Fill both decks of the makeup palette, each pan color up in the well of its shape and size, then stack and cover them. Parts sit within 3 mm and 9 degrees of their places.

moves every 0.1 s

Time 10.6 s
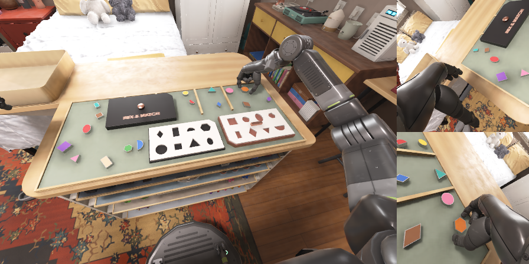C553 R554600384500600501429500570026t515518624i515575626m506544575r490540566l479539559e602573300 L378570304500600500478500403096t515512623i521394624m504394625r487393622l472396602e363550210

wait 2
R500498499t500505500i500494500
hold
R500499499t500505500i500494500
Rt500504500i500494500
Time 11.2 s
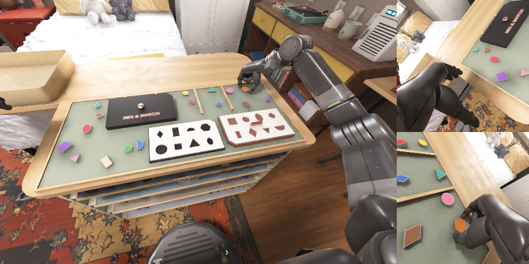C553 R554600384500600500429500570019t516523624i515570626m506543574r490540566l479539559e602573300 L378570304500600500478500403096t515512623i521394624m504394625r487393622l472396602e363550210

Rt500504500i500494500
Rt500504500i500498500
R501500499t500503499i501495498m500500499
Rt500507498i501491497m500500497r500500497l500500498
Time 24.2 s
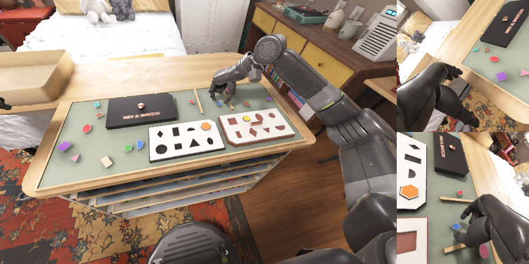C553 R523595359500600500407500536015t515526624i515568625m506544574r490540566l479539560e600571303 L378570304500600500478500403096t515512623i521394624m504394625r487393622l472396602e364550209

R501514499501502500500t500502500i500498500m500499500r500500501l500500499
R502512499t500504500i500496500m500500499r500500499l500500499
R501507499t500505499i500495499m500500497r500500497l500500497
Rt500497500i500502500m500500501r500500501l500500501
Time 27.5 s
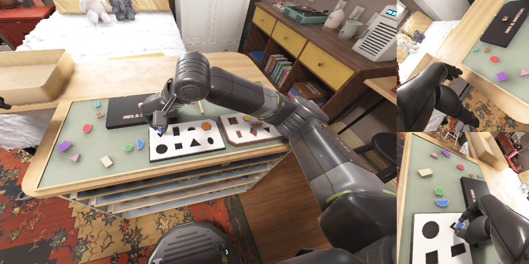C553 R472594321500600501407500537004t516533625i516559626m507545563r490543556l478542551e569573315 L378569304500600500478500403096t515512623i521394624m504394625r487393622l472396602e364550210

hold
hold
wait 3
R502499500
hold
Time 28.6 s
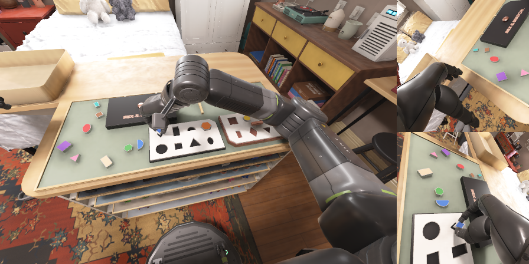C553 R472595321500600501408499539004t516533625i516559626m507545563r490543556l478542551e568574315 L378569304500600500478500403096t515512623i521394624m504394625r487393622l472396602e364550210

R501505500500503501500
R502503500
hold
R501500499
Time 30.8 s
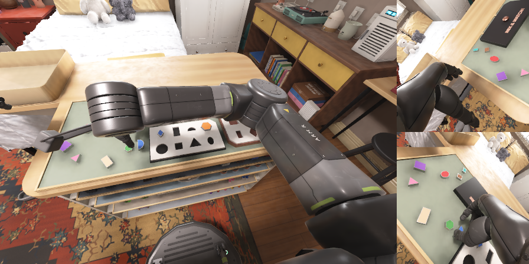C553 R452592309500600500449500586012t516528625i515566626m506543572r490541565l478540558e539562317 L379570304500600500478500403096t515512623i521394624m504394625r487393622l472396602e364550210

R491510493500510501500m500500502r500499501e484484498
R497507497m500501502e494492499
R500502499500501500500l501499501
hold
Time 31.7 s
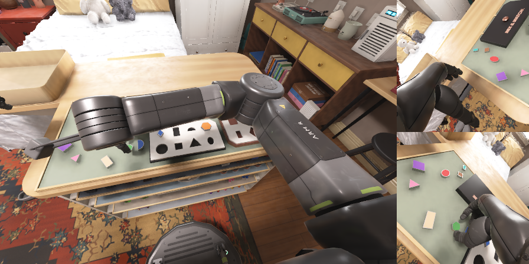C553 R450595308500600501454500589017t515524625i515569626m506544574r490540566l479539559e535558316 L379570304500600500478500403096t515512623i521394624m504394625r487393622l472396602e364550210

R501506499499500500500
R502507499
R502507500
R501506500
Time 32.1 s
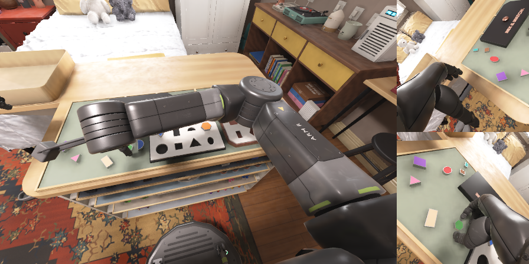C553 R450598308500600499454501589019t515523625i515571626m506544574r490540566l479539559e535560316 L379570304500600500478500403096t515512623i521394624m504394625r487393622l472396602e364550210

R501505499
R501503499
hold
R501501499
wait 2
Rt500506500i500495500
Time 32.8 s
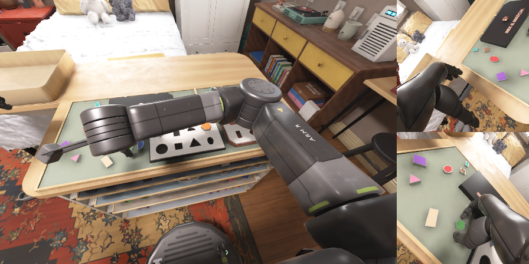C553 R450600308500600500454500589019t515523625i515571625m506544574r490540566l479539559e535561316 L378570304500600500478500403096t515512623i521394624m504394625r487393622l472396602e364550210

R501500499
Rt500506500i500495500
Rt500505500i500493500
Rt499505500
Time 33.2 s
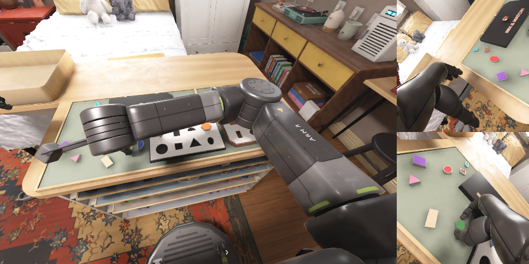C553 R450599308500600500454500589012t515530625i515569626m506544574r490540566l479539559e535561316 L378570304500600500478500403096t515512623i521394624m504394625r487393622l472396602e364550210

R502501498t500504500i501491499
Rt500505500i501490499
Rt500502499i501493498
Rt500506498i501489497m500500499r500501499l500500499
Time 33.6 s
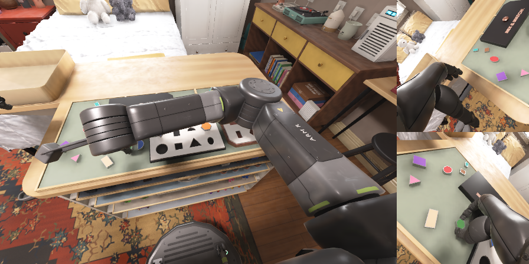C553 R450599308500600500454500589008t515532625i515567627m506544574r490540566l479539559e535561316 L379570304500600500478500403096t515512623i521394624m504394625r487393622l472396602e364550210

R502499498t501509497i502486496m500500497r500500497l500500497
R504490499500499500500t501510497i502488497l501500497
R508479501500498500500m500500497r500500497
R523473506500496500500t501509497m500500497r500500497l501501497
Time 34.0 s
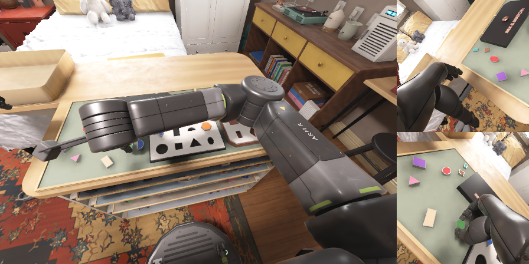C553 R451596308500600500453500588007t515532625i516565626m506544571r490540563l479539556e537559317 L379570304500600500478500403096t515512623i521394624m504394625r487393622l472396602e364550210

R539475510500493500500m500500497r500500497e542488508
R554483515500491500500e562494507
R563491518499489500500i501490497m500500497r500500497l500500498e574501501
R566498519499488500500e580507493
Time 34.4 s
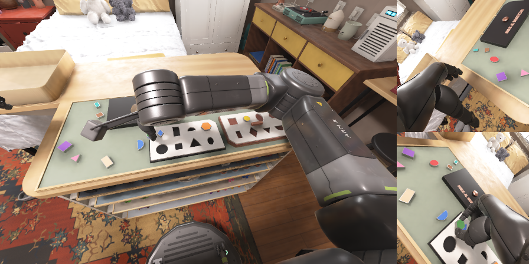C553 R472589314500600500442500581007t515532624i516564626m506544568r490540560l479540554e560557319 L379570304500600500478500403096t515512623i521394624m504394625r487393622l472396602e364550210

R566499519500487500500e581507484
R566499519500487500500m500500497r500501498l500501499e580505475
R566499518500488500500e576503467
R566499518500488500500
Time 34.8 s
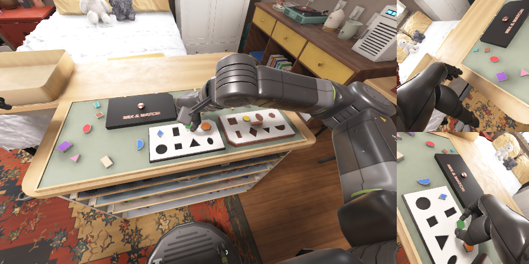C553 R499588322499600500428500569008t515531624i515564626m506544564r491540557l479541552e594559309 L378569304500600500478500403096t515512623i521394624m504394625r487393622l472396602e364550210

R566500519500488500500m500501498r499501499l500501499
R566500520500488500500
R567499520500488500500
R567499519500488499500i501491498r500502499
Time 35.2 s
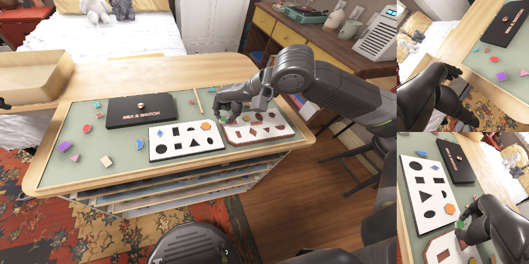C553 R526589330499600500417499556008t515531624i515564626m506545562r490541556l478542551e618559289 L378569304500600500478500403096t515512623i521394624m504394625r487393622l472396602e363550210

R566500519500488499500
R566500519500487500500
R565499519500487500500
R559500517500488500500
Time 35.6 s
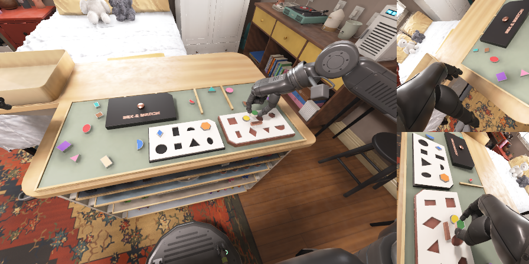C553 R554589338499600500409499541008t515532624i515564626m507545562r490543556l478542551e627557275 L378569304500600500478500403096t515512623i521394624m504394625r487393622l472396602e363550210

R551501514500490499500
R536506510500493499500
R521510506500496499500
R509508502
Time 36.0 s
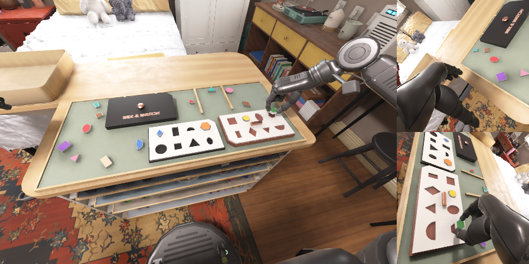C553 R569591343499600499405500531008t515532624i515564626m506545562r490543556l478542551e628557272 L378569304500600500478500403096t515512623i521394624m504394625r487393622l472396602e363550210

hold
hold
Rt502510498
hold
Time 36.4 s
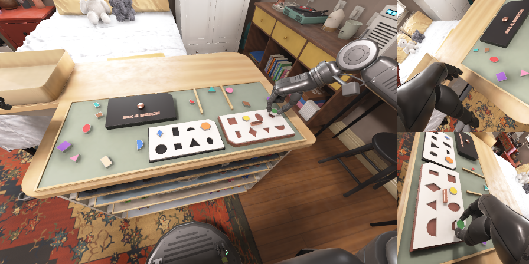C553 R570592343500600499405500531008t515532624i515564626m507545562r490543556l478542551e629557272 L378569304500600500478500403096t515512623i521394624m504394625r487393622l472396602e363550210

hold
hold
R499499499
hold
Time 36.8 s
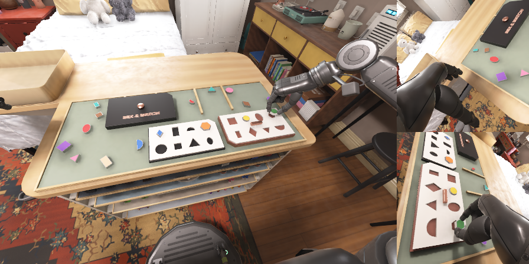C553 R570592343500600499405500531008t516532625i515565626m507545562r490543556l478542551e628557272 L378569304500600500478500403096t515512623i521394624m504394625r487393622l472396602e363550210

hold
hold
R500502499501498501500
R501505499501496501500
R502505499501497501500
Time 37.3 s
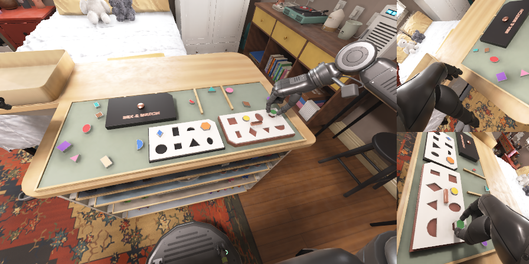C553 R570593343499600500404499528008t516532625i515565626m507545562r490543556l478542551e629557272 L378569304500600500478500403096t515512623i521394624m504394625r487393622l472396602e363550210

R501503500
hold
R500500499
hold
hold
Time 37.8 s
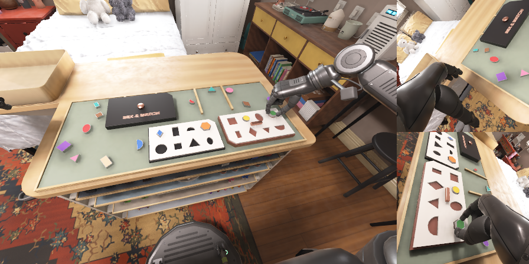C553 R570594343499600501404499527008t516532625i515565626m507545562r490543556l478542551e629557271 L378569304500600500478500403096t515512623i521394624m504394625r487393622l472396602e363550210

Rt500510497
R500500500t500505499i501495499
Rt501500500i500499500
Rt500499500i500501500
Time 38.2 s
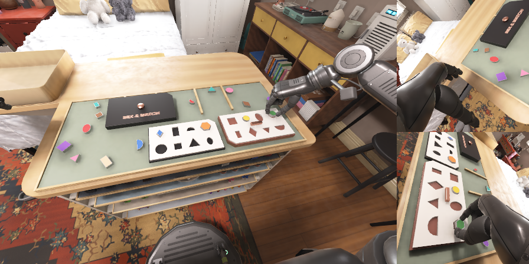C553 R570594343499600501404499527009t516531625i515565626m506545562r490543556l478542551e629557271 L378569304500600500478500403096t515512623i521394624m504394625r487393622l472396602e363550210

R500500499t500498500i500502500
Rt500498500i500502500
Rt500497500i500503500
R499495501500499500500t500493500i500505500m500499504r500499504l500499503e499496503
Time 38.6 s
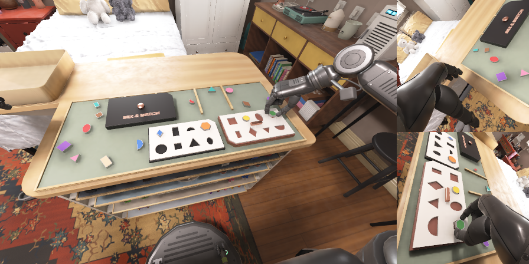C553 R570594343499600501404499527013t516529625i515568626m506545562r490543556l478542551e629557271 L378569304500600500478500403096t515512623i521394624m504394625r487393622l472396602e363550210

R496486503500497500500i500504499m500498507
R487481512500491500500t499496500i500500499m500498508r500498507l501498506
R473486523500481499500t499500500m500500506
R463495532500475499500i500498500m500500502r500501503l500500503
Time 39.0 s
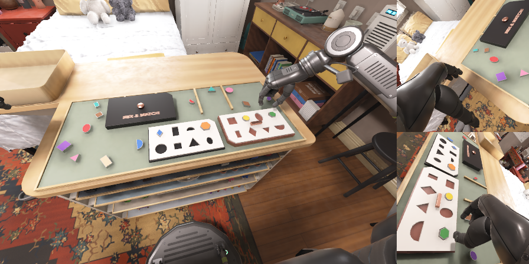C553 R562589350499600501400499508018t515524625i515570625m507543571r490541563l479539557e623558282 L378569304500600500478500403096t515512623i521394624m504394625r487393622l472396602e363550210

R460501534500474499500m500500502r500500502l500500502
R468507527500479499500m500500502r500500502l500500502
R480513516500487500500r500499502
R492513506501494500500m500501502
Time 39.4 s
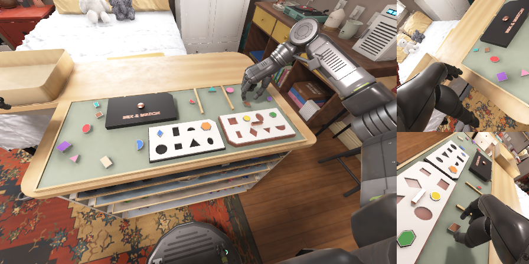C553 R551593360500600499402499482017t515524625i515569625m507543573r490541565l478539559e607561300 L378569304500600500478500403096t515512623i521394624m504394625r487393622l472396602e364550209

hold
R501501499
hold
hold
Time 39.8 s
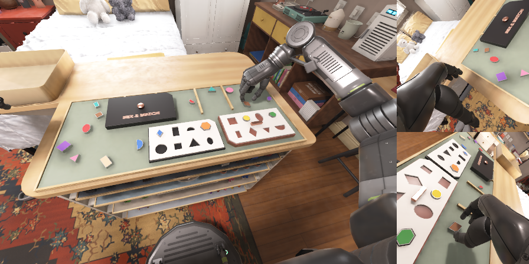C553 R551594360500600500402500482017t515524625i515569625m507544574r490540566l478539559e606562300 L378569304500600500478500403096t515512623i521394624m504394625r487393622l472396602e363550209

R501507500t500498500i500502500
R501514500
R501514500
R501509499500500500500
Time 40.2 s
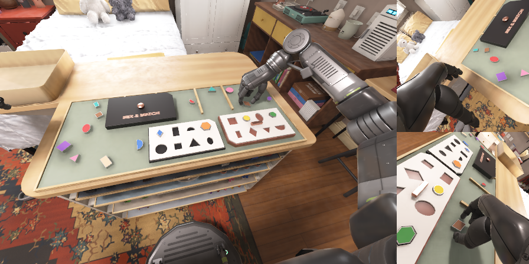C553 R551599360500600500402500482020t515523625i515571625m507544574r490540566l478539559e606563300 L378569304500600500478500403096t515512623i521394624m504394625r487393622l472396602e363550209

R501505499
hold
hold
hold
R501500499t501507500i500495500
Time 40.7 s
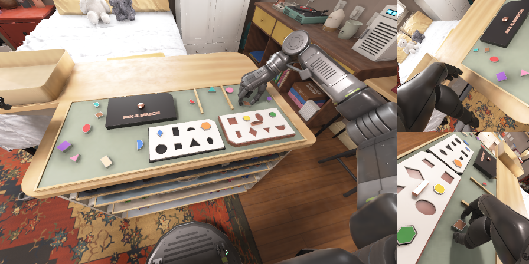C553 R551599360500600500402500482020t515523625i515571625m507544574r490540566l478539559e606564300 L378569304500600500478500403096t515512623i521394624m504394625r487393622l472396602e364550210

hold
Ri500494500
R500501499t500508499i500495500
Rt500508499i500495500
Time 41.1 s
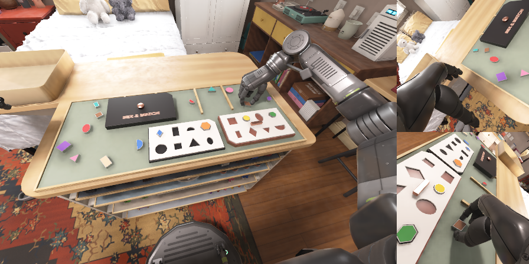C553 R551599361500600500402500482013t515526625i515564626m507544574r490540566l478539559e606564300 L378569304500600500478500403096t515512623i521394624m504394625r487393622l472396602e363550210

Ri500494500
Rt500507499i500494500
Ri501496499
Rt501510497i501493497m500500497r500500498l500500498
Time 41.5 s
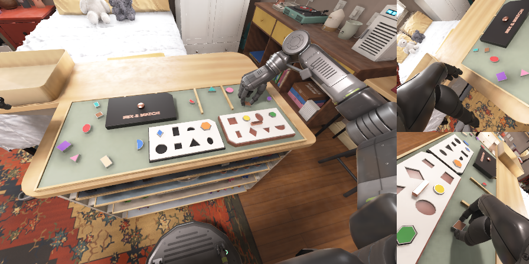C553 R551599361500600500402500482010t515528625i515562626m507544574r490540566l478539559e606564300 L378569304500600500478500403096t515512623i521394624m504394625r487393622l472396602e363550210

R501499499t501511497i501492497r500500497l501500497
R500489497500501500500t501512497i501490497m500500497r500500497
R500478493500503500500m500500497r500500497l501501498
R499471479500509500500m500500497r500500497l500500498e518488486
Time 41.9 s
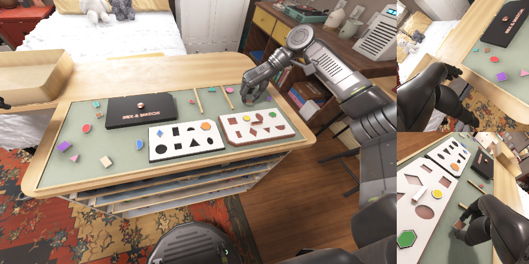C553 R551594358500600500401500485009t515530625i515562626m507544570r490540562l479540556e607562299 L378569304500600500478500403096t515512623i521394624m504394625r487393622l472396602e363550209

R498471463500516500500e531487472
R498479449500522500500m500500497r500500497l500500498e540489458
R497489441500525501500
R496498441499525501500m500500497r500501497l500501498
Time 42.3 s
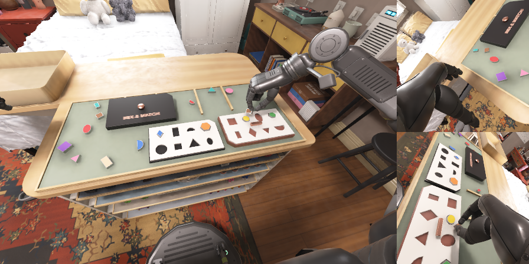C553 R549587338501600501401500517000t516539623i517553623m507544566r490540559l479540553e621558284 L378570304500600500478500403096t515512623i521394624m504394625r487393622l472396602e363550210

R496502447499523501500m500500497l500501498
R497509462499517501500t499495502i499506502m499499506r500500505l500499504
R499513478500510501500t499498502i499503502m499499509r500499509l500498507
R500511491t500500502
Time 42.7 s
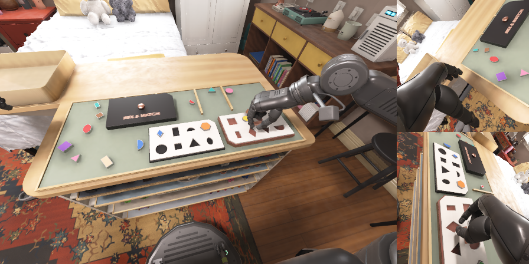C553 R548591324500600500407500537000t515536624i516557625m506543572r490540564l478539558e630555269 L378570305500600500478500403096t515512623i521394624m504394625r487393622l472396602e363550210

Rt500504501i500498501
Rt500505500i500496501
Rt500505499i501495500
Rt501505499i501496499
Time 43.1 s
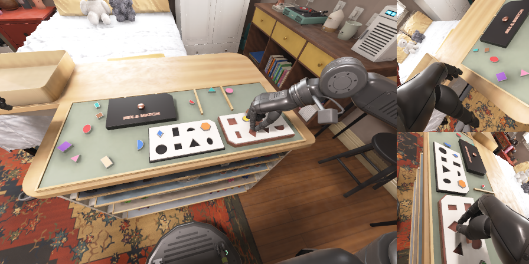C553 R548592324500600500407500537000t515541625i516554626m506543574r490540566l478539559e630555268 L378570305500600500478500403096t515512623i521394624m504394625r487393622l472396602e363550210

R500497500t501505498i501496498r500500499
R500490503500501500500t500498499i500502499
R500486510500504500500t500489500i499510500r499500500
R500489523500508500500t500484500i499514500r500500501
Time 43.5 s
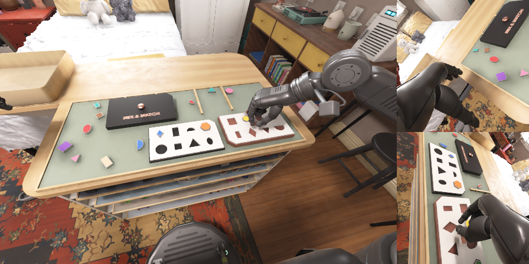C553 R548588327500600500409500541001t515536624i516559625m506543574r490540566l478539559e630555270 L378570305500600500478500403096t515512623i521394624m504394625r487393622l472396602e363550210

R500494535500512500500i499512500
R500498540500513500500i499506500
R500500536500512500500
R500504524500509500500
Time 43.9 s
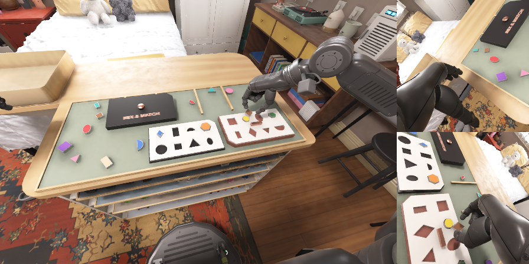C553 R548588342499600499417500556015t515526624i515568625m506543574r490540566l478539559e625558278 L378570304500600500478500403096t515512623i521394624m504394625r487393622l472396602e363550210

R500506513501505500500
R500504504501502500500
hold
hold
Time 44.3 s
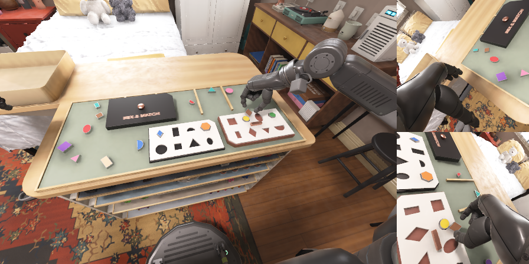C553 R548590344500600500419500558015t515526624i515568625m506543574r490540566l478539559e624558280 L378570305500600500478500403096t515512623i521394624m504394625r487393622l472396602e363550210

hold
R501507499500501499500
R502513498
R502514498
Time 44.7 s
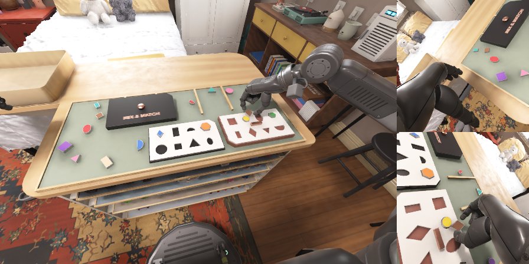C553 R548593344501600500419501559015t515526624i515568625m506543574r490540566l478539559e624559280 L378570305500600500478500403096t515512623i521394624m504394625r487393622l472396602e363550210

R501509499
R500505499
hold
hold
Rt500502501i500497500
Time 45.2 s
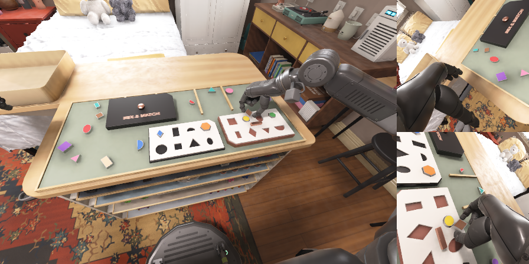C553 R548595344501600500419501559015t515526624i515568625m506543574r490540566l478539559e625559279 L378570305500600500478500403096t515512623i521394624m504394625r487393622l472396602e363550210

R501499500t500504501i500495500
Rt500505500i500495500
R500501500t500506500i500495500
Rt500502500i500498500
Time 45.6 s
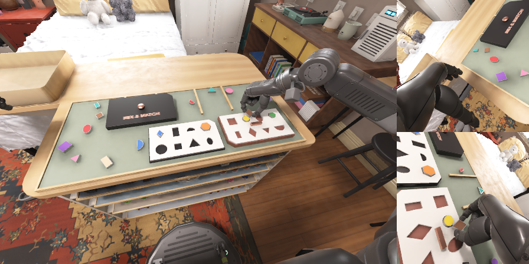C553 R548595344501600500419501559010t515528625i515563626m506543574r490540566l478539559e624559279 L378570305500600500478500403096t515512623i521394624m504394625r487393622l472396602e363550210

R500501499t500506498i500495498m500500499r500500499
Rt501510497i501491497m500500497r500500497l501501498
Rl501501497
Rm500500497r500500497
